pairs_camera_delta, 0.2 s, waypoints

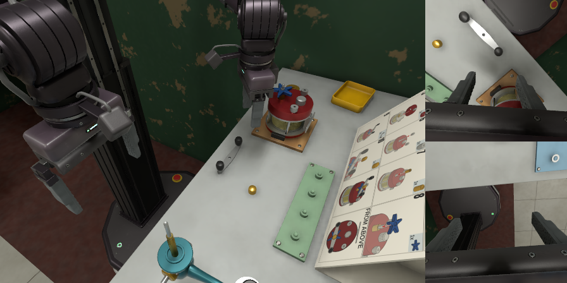R -162 51 400, 3 71 70, -51 61 -60, 110. L 89 -67 604, 3 72 69, -16 -68 72, 63. Base. Camera 489, -3 -71 -70

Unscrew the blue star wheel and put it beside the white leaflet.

R: position x=+0 y=+0 z=+0 | L: position x=+34 y=-41 z=-1 rotation rx=+1.1 ry=+16.3 rz=+16.2 | base forward=+0 left=+0 turn_left=+0.0
